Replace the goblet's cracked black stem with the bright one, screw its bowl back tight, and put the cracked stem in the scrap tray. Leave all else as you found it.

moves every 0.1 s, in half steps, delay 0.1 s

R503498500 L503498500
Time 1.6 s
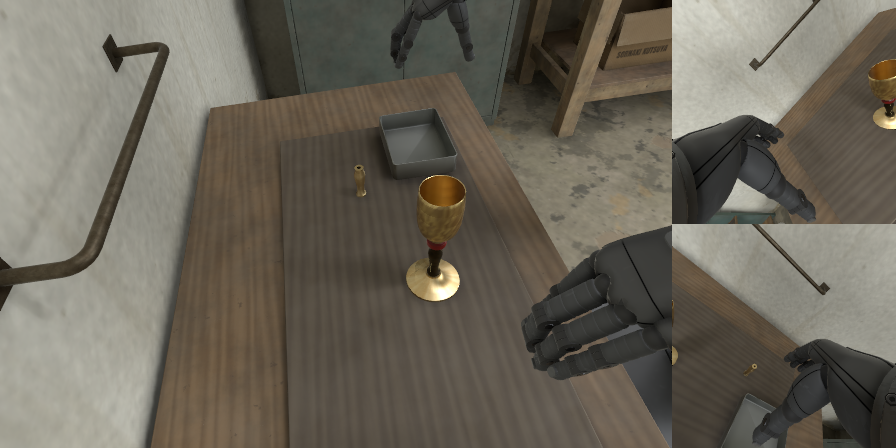C548 R527580396500600500400500505081t513490603i518589604m503590605r489590602l476588586e599534454 L539572284500600500600500495080t513510603i518411604m503410605r489410602l476412586e615539229

hold
Li501500500r500509501l500502501
Lm501500500r500536496l502520506
Li502500500m502500500r502554473l505545497
Lr502544457l506551473
Lr502520462l504533460
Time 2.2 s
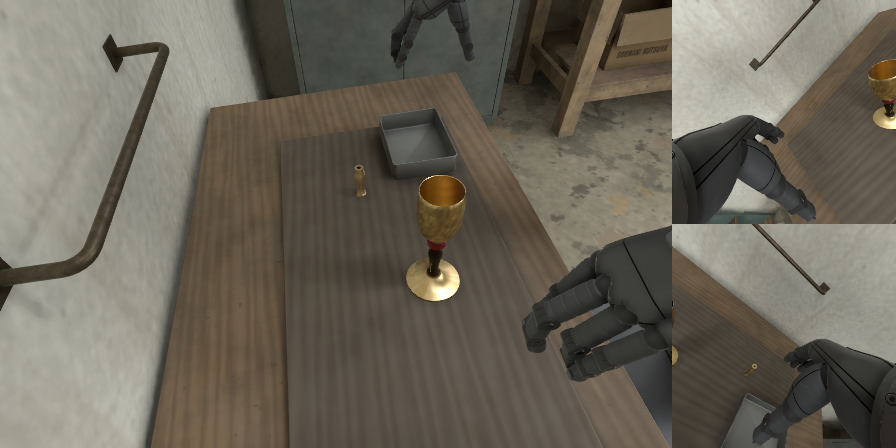C548 R527580396500600500400500505081t513490603i518589604m503590605r489590602l476588586e599534454 L539572284500600500600500495080t513510603i519411604m505410605r490458588l479446589e615539229

hold
Ll500500488
Lr500500498l500499497
Lr500500498l500499498
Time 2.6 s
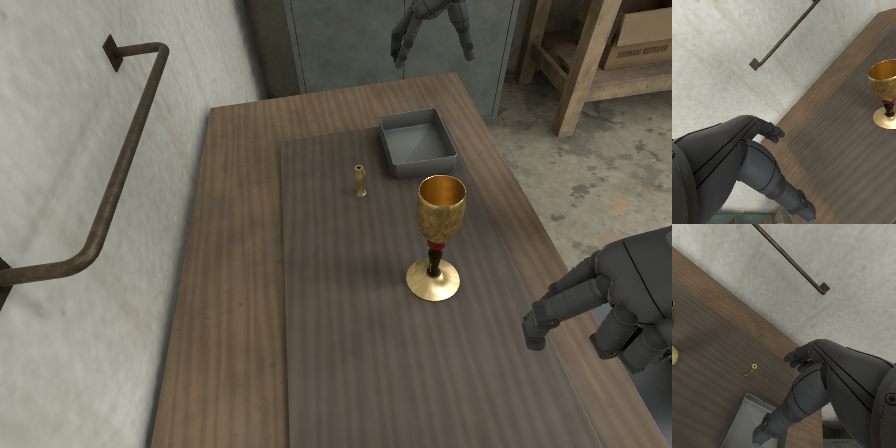C548 R527580396500600500400500505081t513490603i518589604m503590605r489590602l476588586e599534454 L539572284500600500600500495080t513511603i520411604m505410605r491467558l482467551e615539229

Ri501500500r500491501l500498501 Ll500500498
Rm501500500r500464495l502480506 Lr500500498
Ri502500500m502500500r502446473l505455497
Rr502457456l506449473
Rl503468461 Lr500499499
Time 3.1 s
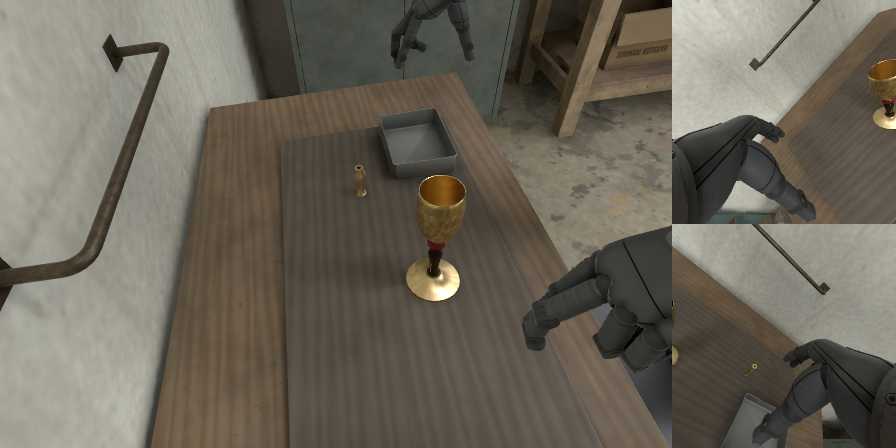C548 R527580396500600500400500505081t513490603i520589604m505590605r491536577l481543583e599534454 L539572284500600500600500495080t513511603i520411604m505410605r491467556l482468550e615539229

Rl502490471
Rl500500486
R501500502r500500496
Rr500500498l500500498 L501500502
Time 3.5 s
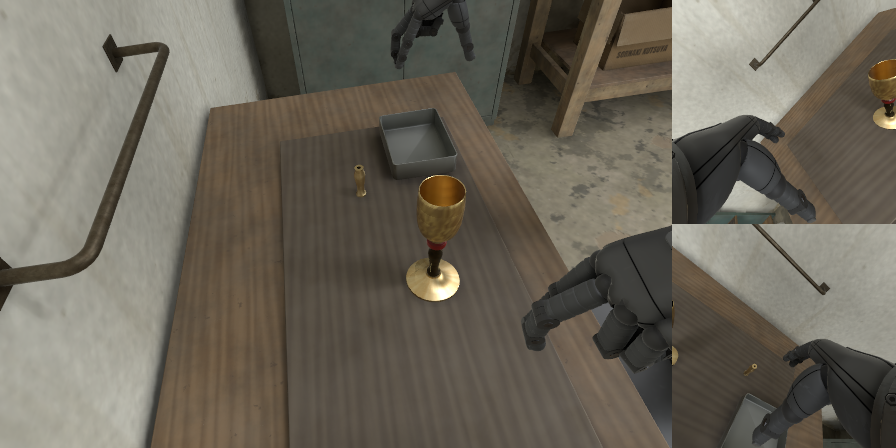C548 R527580396500600500400500505081t513489603i520589604m505590605r491533558l482533552e599534454 L539572284500600500600500495080t513511603i520411604m505410605r492466555l482468550e615539229

R501502502r500500498l500500499e497496500 Le497494500
Rr500500499e496488501 Le498486497
R503500500e494480502 L503500500e498478497
Re492476503 Le499474496
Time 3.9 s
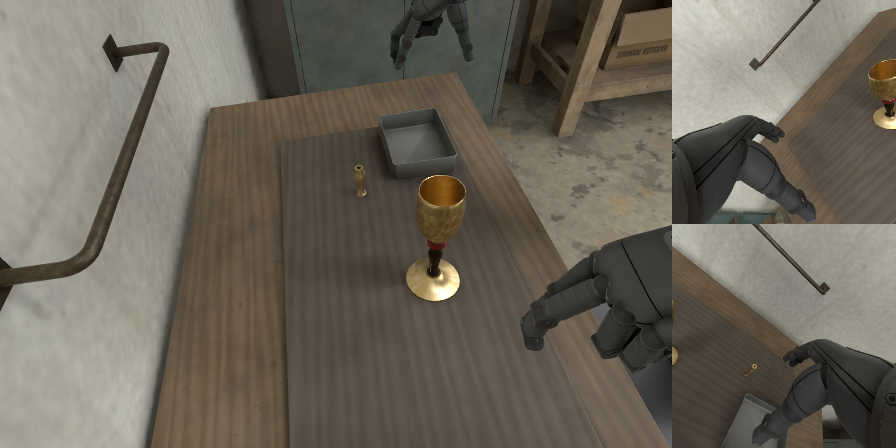C548 R527580396500600500400500505081t513489603i520589604m505590605r491533556l482533551e598532454 L538572284500600500600500495080t513511603i520411604m505410605r492466555l482468550e615537229

Rr500501499e491474502 Le498472497
Re491476502 L503500500e498474497
Re493478500 Le498476497
R503498500e494482499 L503498500e496480498
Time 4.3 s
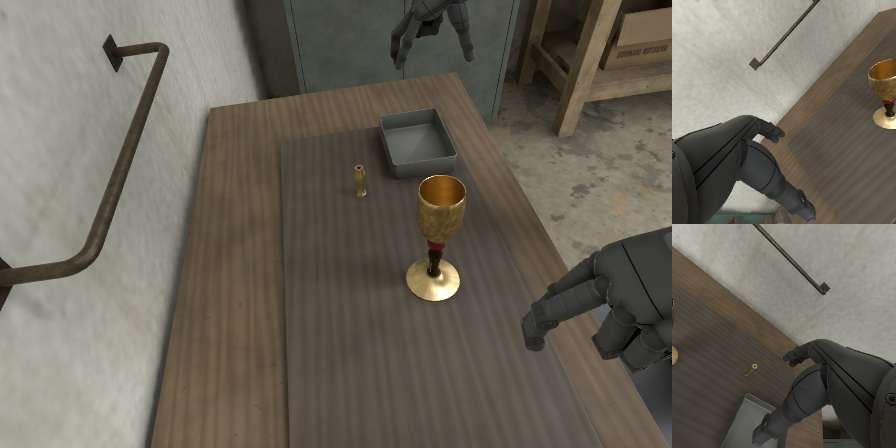C548 R527580396500600500400500505081t513489603i520589604m505590605r491534556l482533551e597528455 L539572284500600500600500495080t513511603i520411604m505410605r492466555l482468550e615533228

hold
hold
hold
hold
R500512493494498502500i500499501 L498500517500514500500
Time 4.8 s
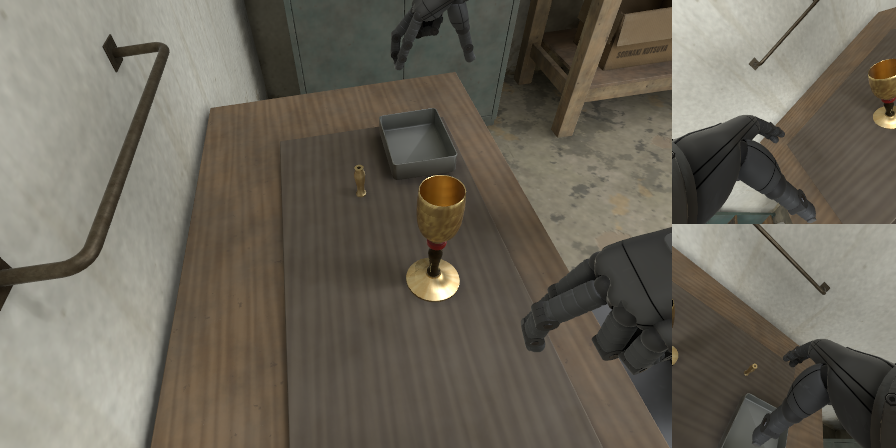C548 R527580396500600500400500505081t513489603i520589604m505590605r491534556l482533551e597526455 L539572284500600500600500495080t513511603i520411604m505410605r492466555l482468550e615531228

R498532481487496503500t500503501i500496501m500497500 L493504533500528500500t500499500i500501500m500501500e479504506
R494558466478494501500t500502501m500499500 L490508546500540500500e470512508
R490578455471490502500t500507502i500496501m500497501r500500499l501500498 L488510550500544500500t500499500m500502500e469512509
R488590446467488503500t500504501i500499499m500496500r500499500l501500499 L489510549501546502500m500501500
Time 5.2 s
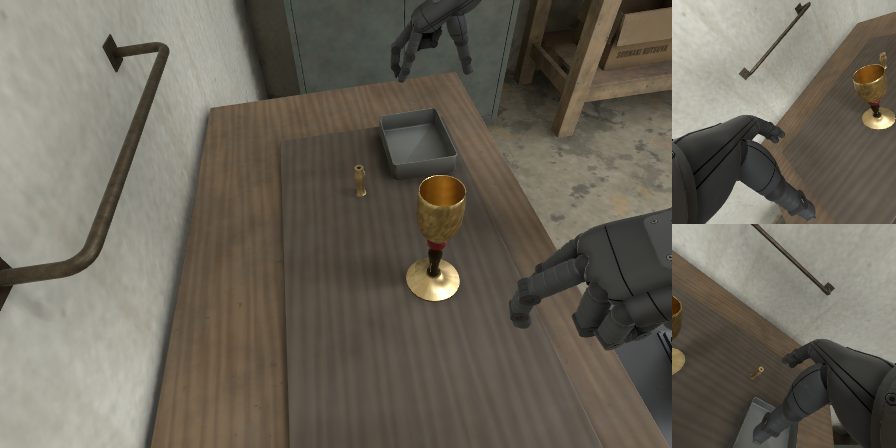C548 R526585393499600494400500503081t513491604i520583606m505588605r491534556l482533551e595529455 L537573289500600500598500481080t513510603i520412604m505411605r492466555l482468550e612532229

R490596442462488504500t500506501i500498499m500493500 L491510550501546502500t500499501i500501501m500501500
R491600439462488504500t500504500i500497499m500491500r500500501 L491510550501546502500m500501500
R489602440461488505500t500505500i501497498m500494500 L491510550500546500500t500498501
R488602439461488505500t500508500m500495500 L489510551500546500500m500501500
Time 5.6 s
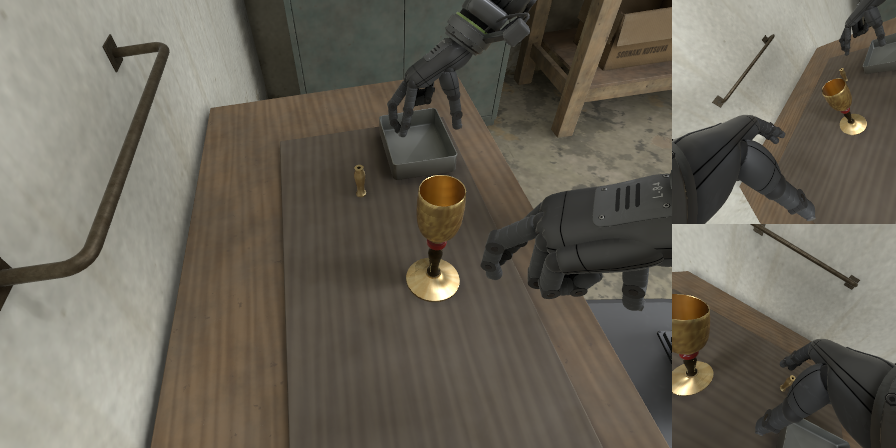C548 R524601382499596473400498496069t513498605i519578608m505581606r491533555l482533550e591541454 L535575297500600500589500454080t513509604i520412605m505412605r492466555l482468550e607532231

R489600440461488505500t500505500i500495499m500495500 L488510550500544500500t500499500
R490594445464490502500t500507500i500497500m500495500 L491510550503544500500t500495502i500502501m500503501
R492582451468490502500t500501500i500496500m500495500 L491510550503544500500t500499500m500502500
R495562464477494503500t500502500i500497500m500495500 L491510550501546502500e456498531
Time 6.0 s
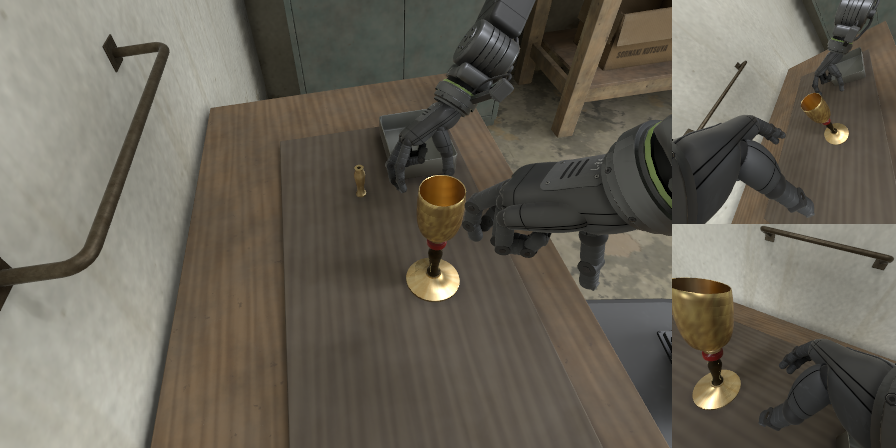C548 R521619370500588452401495490056t513505605i520572606m505574606r492534556l482533550e587557451 L533577306500600500573500431080t513507604i520414605m505414605r492466555l482468550e600532235

R496542475482496503500 L489510549500546500500i500501500
R499522488 L491510550500546500500t500496501m500501500
Rt500501500 L491510550500544500500t500501500
Rt500502500 L489510551501544502500t500499500i500501500m500502500
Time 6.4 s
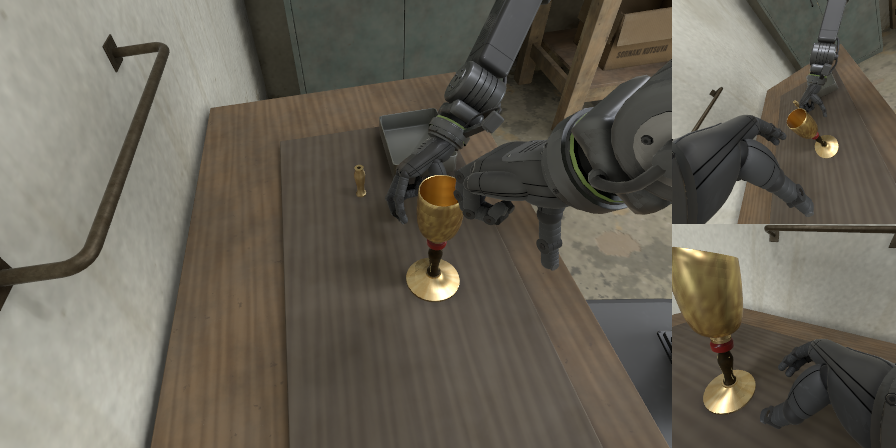C548 R520628365501581442401492487051t513507605i520570606m505570606r492534556l482533550e586567448 L531579315501600500551500414077t513505605i520416606m505415605r492466555l482468550e592532241

L488510550501546502500t500495501i500503501m500505500r500500499l501499499
L489510549501546502500t500499500i501500500m500501500r500500501l501500500
Ri500498499m500498499r500500499 L489510549500546500500t500495501i500503500m500503500r500500499l500500499
Rt500500499i500500499m500500499 L491510550500544500500t500502499i500498499m500499500r500500501l500500501
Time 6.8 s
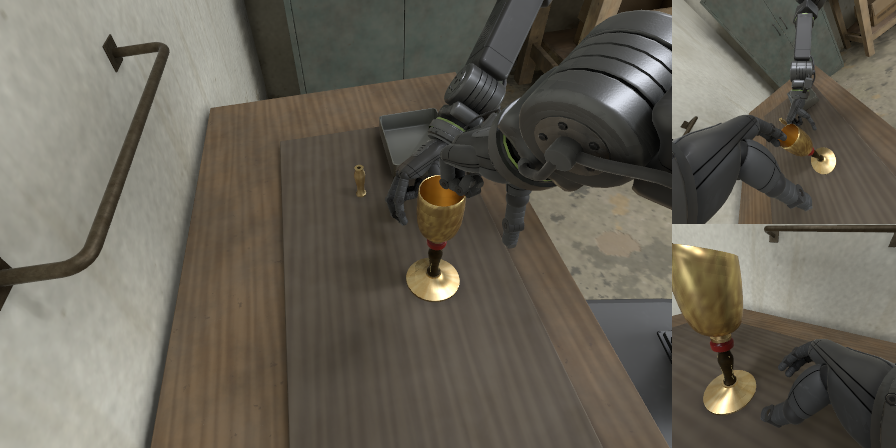C548 R520628364501581442401492487049t513508605i520569606m505570606r492534556l482533550e586567448 L528582325500600500521500402072t513502605i520417606m505419605r492466555l482467550e581536250

Rt500501500i500499500m500499500 L489512551500544500500t500497500i499500500m500503500r500500499l500500499e454518561
Rt500508499i500497500m500497500r500500499l500500499 L489510551501544502500t500502499i500500499m500499500r500500501l500500501e456516564
Rt500501500i500501501m500501501r500500501l500500501 L491510550501546502500t500498500i500502500m500502500r500500499l501500500e457518569
Ri500502500r500500501l500500501 L491510550501546502500t500502500i501500500m500499500r500500501l500500501e461520571
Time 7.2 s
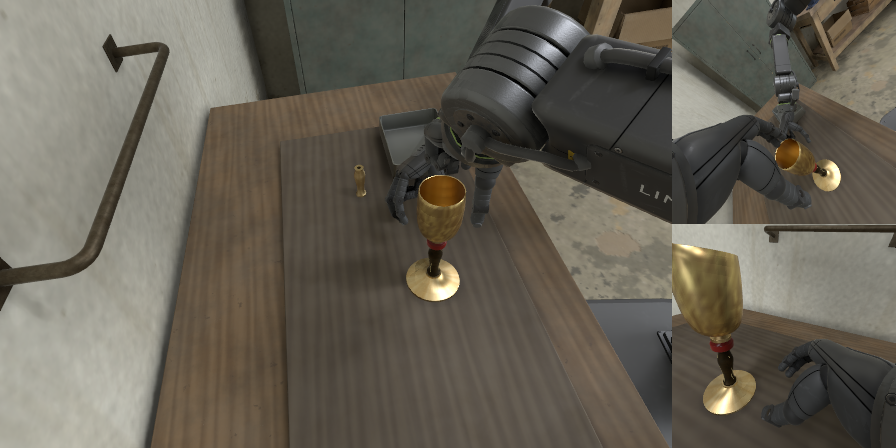C548 R520628364501581442401492487042t513512605i520567605m505567605r492534555l482533549e586567448 L526584334500600500493500400070t513501605i520418606m505420605r492466555l482467550e574539261

Rm500502500 L491510547500544500500t500501500i500501500e461518578
L490508543500540500500i500501500
L492508536500532500500
L497504522500520500500
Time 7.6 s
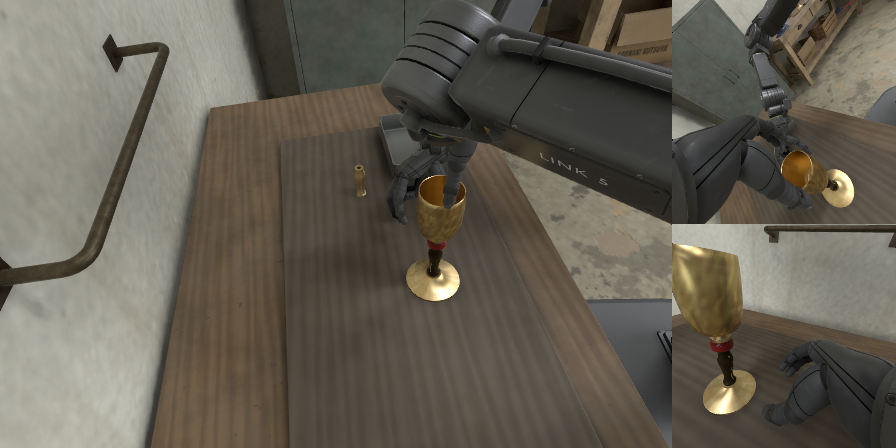C548 R520628365501581442401492487047t513510605i520570605m505569605r492534556l482533550e586568448 L523586342501600500467500406070t513502605i520419606m505419605r492466556l482467551e568542274

hold
hold
hold
hold
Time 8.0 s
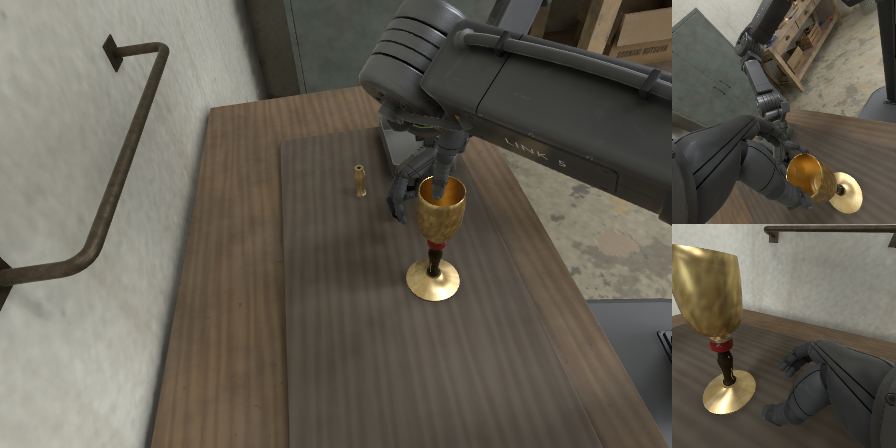C548 R520628365501581442401492487047t513510605i520570605m505569605r492534556l482533550e586568448 L523586345501600500461500408070t513502605i520419606m505419605r492466556l482467551e567543276

hold
hold
R503498498
L504498499
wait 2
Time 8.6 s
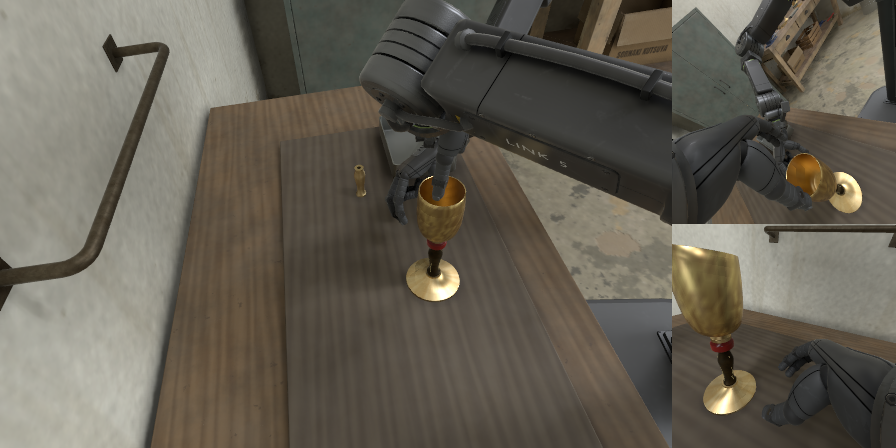C548 R520628364501581442401492487047t513510605i520570605m505569605r492534556l482533550e586568448 L523586345501600500461500408070t513502605i520419606m505419605r492466556l482467551e567542276

hold
R504504479 L502514496
R507510454 L501532494t500499500i500501500m500502500
R510514431e480532457 L500544493501500502500t500498500r500500499l500500499
R511518423e477532450 L501544494t500493501i500503501m500504500r500500498l501500498
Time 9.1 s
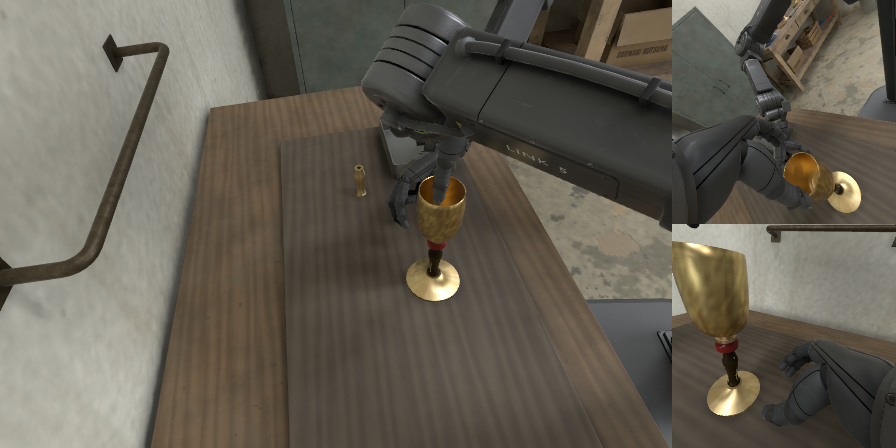C548 R521629360501581442401492487047t513510605i520570605m505569605r492534556l482533550e584571445 L523590344501600500462500408069t513502605i520420606m505420605r492466556l482467551e567545275

R511522423e478536446 L502542496t500498500i500503500m500502500r500500499l501500500
R511524429 L502534499t500499500i500501500
R508526448 L503522500t500495500i500503500m500503500r500500499l500500499
R506528468 Lt500499499i500501499r500500501l500500501
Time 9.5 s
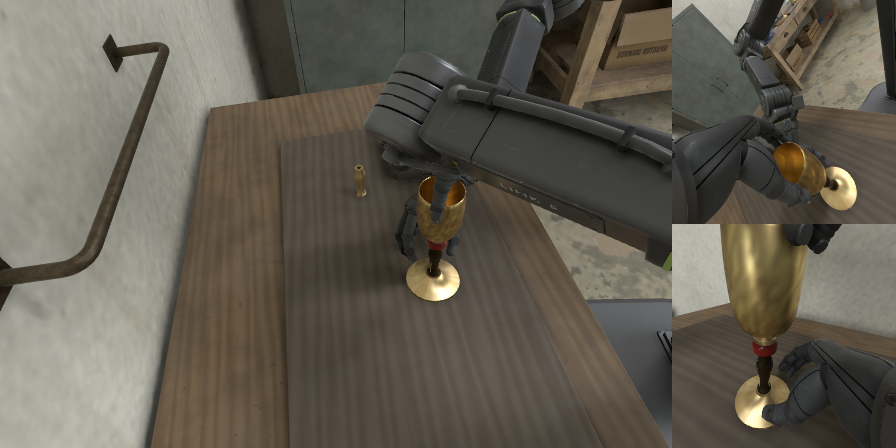C548 R522633346501581442401492487047t513510605i520570605m505569605r492534556l482533550e581577436 L523597343500600500461500408063t513498605i520423606m505423605r492466555l482467550e567548275

R505526486 Lt500494499i500507499m500508500l500500501
R504524495 Lt500492499i500510500m500510500l500500501
R503522500 Lt500499500i500501500m500502500
R503526500 Lt500494500i500501500m500501499r500500499l500500499
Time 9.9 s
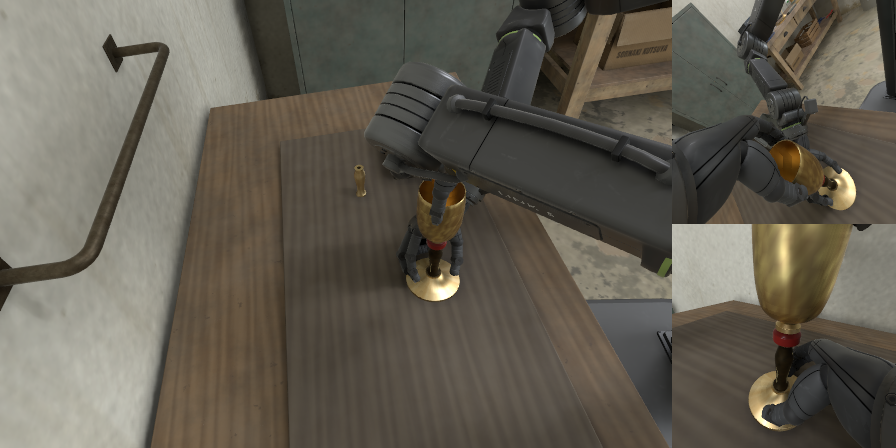C548 R522637344501581441401492487048t514509605i520570605m506570605r492534556l482533550e582581434 L523598343500600500461500408051t513494604i520431605m505430606r492466556l482467550e567548274

Rt498500500 Lt501488500i500502500m500504499r500500497l501500498
Lt501485499i500505500m500506499
Rt494501500m498497502 Lt501483499i500507500m500508499l501500498
R504520499t495506499i500498500m498498501r500500499 Lt501483498r500500498l501500498
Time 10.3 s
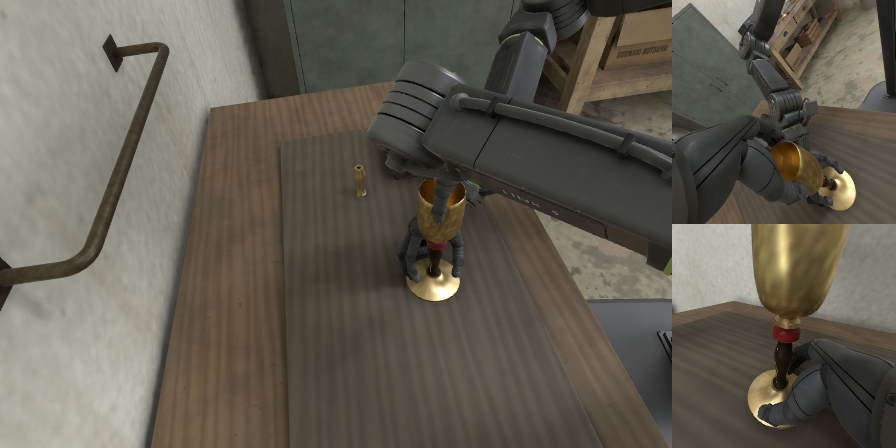C548 R522638344500581441401491487051t517507605i520570605m507572604r492534556l482533550e582581434 L523597343500600500461500408049t513493605i520432605m505430605r492466553l483467548e567548275

R504520499t496512499i500495500m498495501r500500498l500500498 Lm500509498r500500498
Rt496518498i500492500m498491500r500500497l501500498 Lt501480497i499507499m500510498r500500498l500500498
L500500500500494500500t501470494i499512498m500514497r500500498l500500498
Rt496516498i500497499r500500498l501500498 L500500500500488500500t502468493i499513498m500515497r500500498l500500498
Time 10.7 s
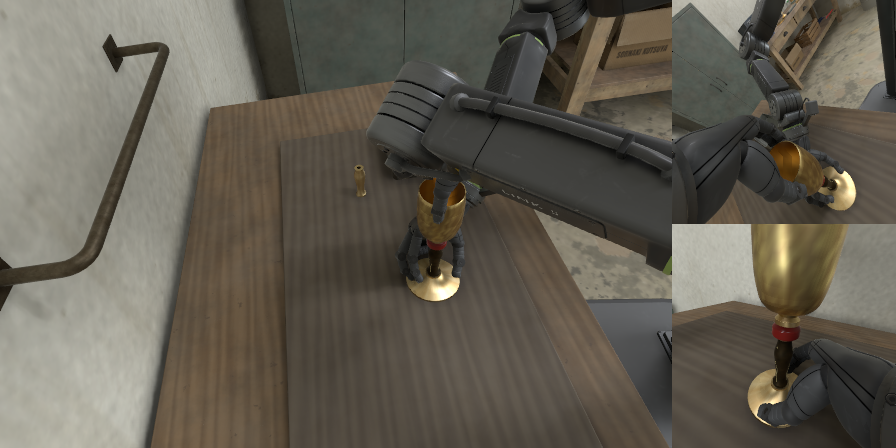C548 R523638344500581441401491487047t518509604i520564605m508574604r492534554l482533549e582582434 L523597343500600500462500408048t513493605i520433605m505431605r492466551l483467546e567548275

Rt495510499i500502500m497491500r500500498 L500500500500478500500t502467492i499513498m500516496r500500498l500500498
Rt494507499i500504500m497492500r500500498l500500498 L500500500500468500500r500499498
Rt494505500i500504501m497493501r500500498l500500498 L498500501500452500500i498513498l500499499e514478466
Rt494504500i500503500r500501498l500501499 L498500501500434500500t507467493
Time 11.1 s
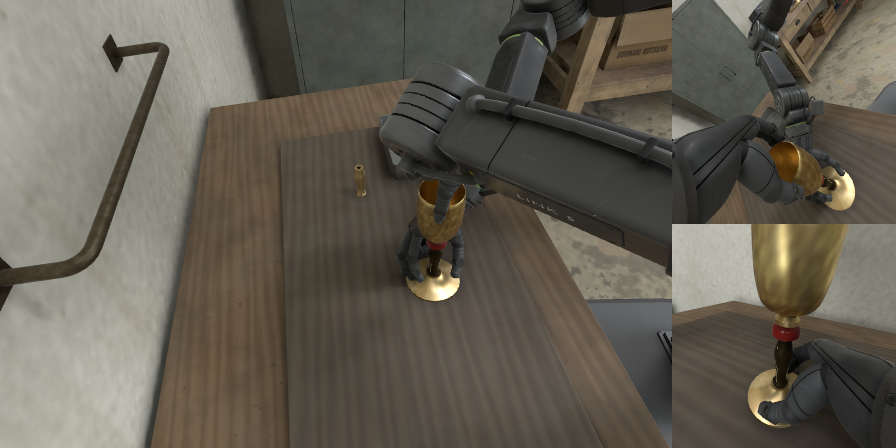C548 R523638344500581441401491487047t519510604i520565605m508573604r492533551l482533546e582581434 L523598343500600500479500402047t508492604i521434605m506431605r492466548l482467544e568547270

Rt494503500i500502500m497494501r500501499 L497500500500410500500
Rt494502500i500502500r500501500l500501501 L496500498500394500500t510468493i497512498r499499499l500499499e529426465
Rt494501500m497495501r500500502 L496500498502390499500t510470494i497511498m498516497
Rl500500502 L499500498503396500500t507472494m499515497
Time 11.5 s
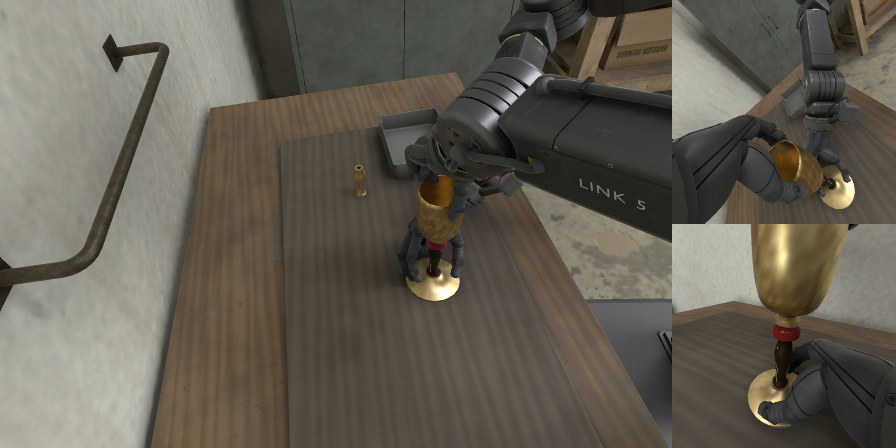C548 R523638344500581441401491487048t519510604i520568605m508573604r492534551l482534546e582581434 L523597344500600499529499404047t513492605i520433605m505431605r492465548l482466543e572540265

Rt494501500i500501500r500500502 L502500496502402499500t503470493i498513498m500516496r500499499l500499500e521394540
Rt494502500 L503502498500404500500t501469493i499515498m500517496e510436535
Rt494503500i500499500m497495501 L502502496500402500500e496482528
Rt494505500m497494501r500500499 L500500497498392501500
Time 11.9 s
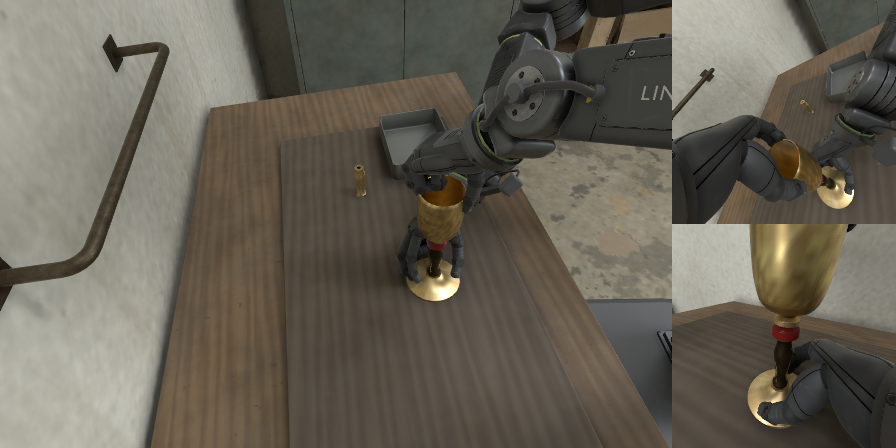C548 R523638344500581441401491487049t519509604i520568605m508573604r492534553l482534548e582582434 L523597344501600500583500444047t513490604i520431605m504429605r491464547l482465543e575523270

Rt494507500i500497500m497493501r500500498l500500499 L499500496500384500500
Rl500500498 L500500497498378501500
Ri500499500r500500498 L502502496498376501500t501476495i498514498m500516497e483486599
Rt494505500i500501500m497493501r500501498 L502502496497374500500t500491499i499505499m500506499e485486612
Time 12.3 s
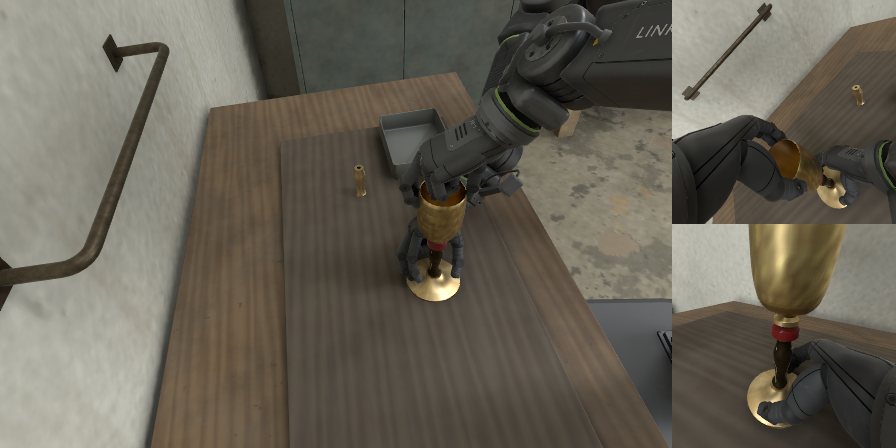C548 R523638344500581441401491487047t519510604i520566605m508573604r492534551l482534546e582582434 L522597344500600501599500513047t515490605i520430605m505429605r491464547l482465543e572522282

Rt494504500m497494501r500501499 L504502495497376500500t499500500i500499500m500499500e494484620
Rt494503500i500502500r500500501 L505502496499378498500t499501500e502486627
Rt494502500m497495501l501500501 L505500496499382498500e511488625
Rr500499502 L502498499499408498500t499501500i499500500m500499500e515492605
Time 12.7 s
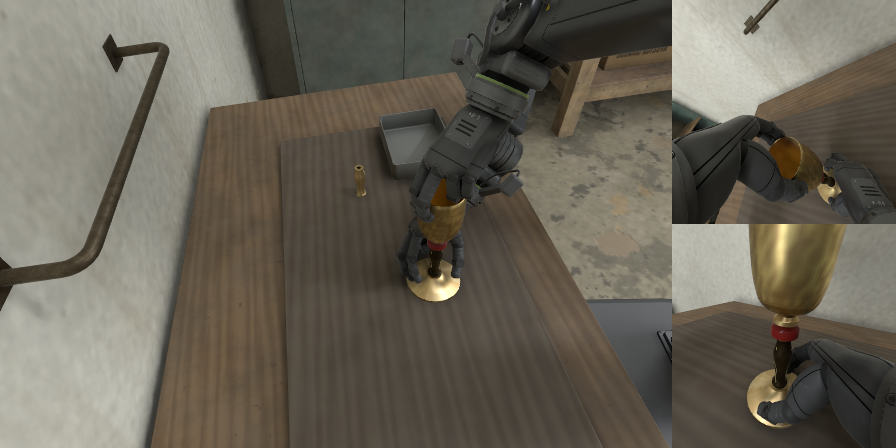C548 R523638344500581441401491487048t519510604i520567605m508573605r492535550l482534546e582582434 L523598343500600501571499571052t515491605i521427605m505427605r491464547l482465543e571519297

Rt494503500l500500502 L501498502497438500500t499502500i499500500e515496575
Rt494505500i500499500m497494500l500500501 L502498499498468501500m500499500
Rt494506500m497493500r500501499l500500499 Lt498499500m500501500r500502509l501502507
Ri500498500 L500500497t499489499i499506500m500505499r500502508l501502506
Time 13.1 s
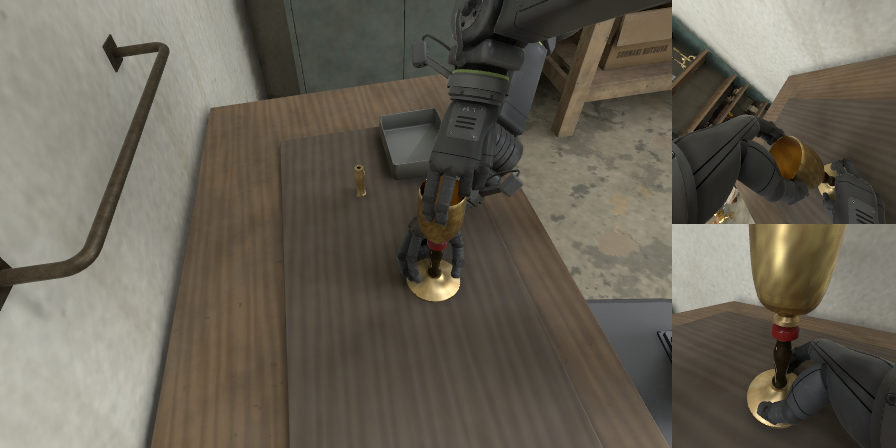C548 R523638344500581441401491487048t519510604i520567605m508574604r492534552l482534547e582582434 L523597344499600500540500592054t514493605i521426605m505426605r492465549l482465544e573518312

Ri500499500 Lt500478497i498512500m500510499r500501504l500501503
Rt494505500r499500499 Lt501471494i498516499m500514498r500500498l500500498
Rt494504500i500501500m497494501 Lt501478496i498512499m500510498
Rt494503500r499500500 Lt500485498i499509500m500507499r500500498
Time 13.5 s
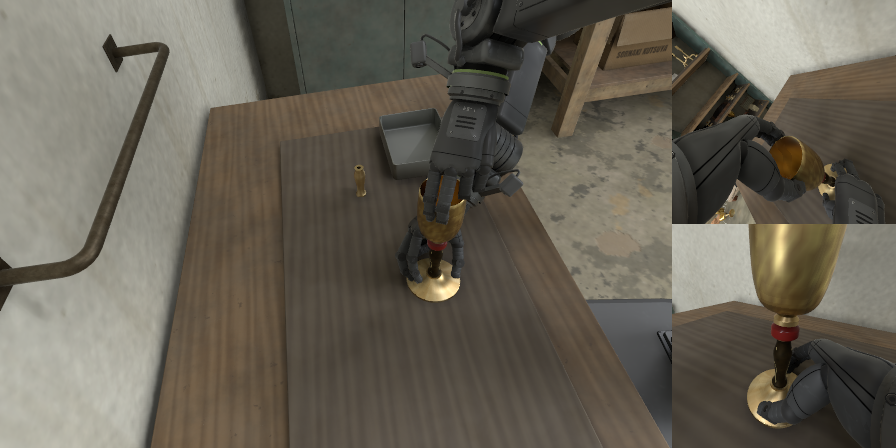C548 R523638344500581441401491487048t519510605i520566605m508574604r491535551l482534546e582581434 L523597344499600500540500592049t513489604i521427605m505428605r492466552l482467546e573518312

Rt494502500i500502500m497495501r500500501l500500501 L500502497500508500500t500492499i499505500m500504500
Rr500500502 L500502497500522500500t500499500i500501500m500501500r500500501l500500501e494500476
Rl500500502 L500502497500550500500t499500500i500499500m501500500
Rt494505500i500499500m497493500l501500501 L499500498502584499500t499501500m500499500
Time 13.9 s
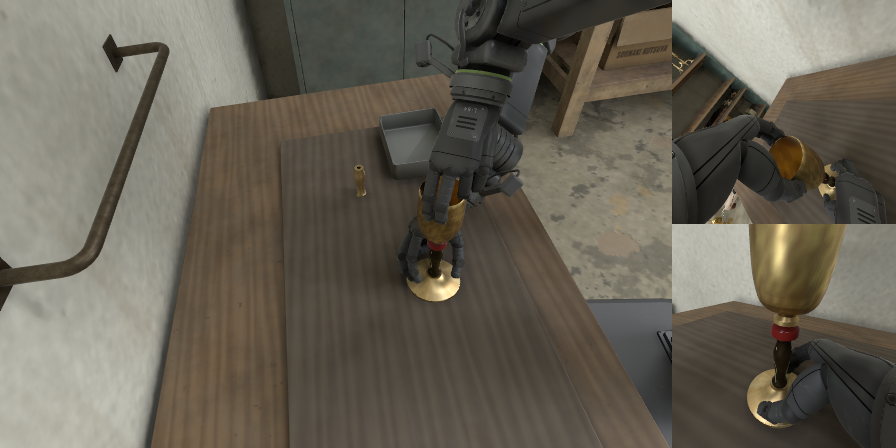C548 R523638344500581441401491487048t519510604i520568605m508574605r491535552l482534547e582582434 L523597344499600500547500588051t514491604i521426605m505427605r492466552l482467547e573518311

Rt494507500i500497500m497492500r500500499l501500499 L500502500500612497500t499501500i500499500m500498500e495494398
Rt494508499r500500498 L500500500500626500500t500502500i500498500m500498500e493512369
Rl500500498 L500500500500632500500t500503500i500496500m500496500e492534355
Rt494505500i500501500m497493501r500501498 L500498500501634502500t500503500i500497500m500497500
